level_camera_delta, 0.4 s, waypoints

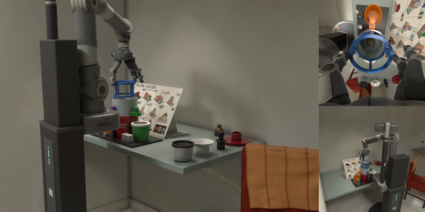R -190 258 2257, 0 100 0, 74 0 68, 119, tips 0 -75 176, 30 95 176, 0 68 178, -30 95 176. Base. Camera 1317, 0 17 98, 100 1 0

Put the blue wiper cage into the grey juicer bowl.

R500522499500500500485t500512502i500500500m500481501r500500500 B500500500
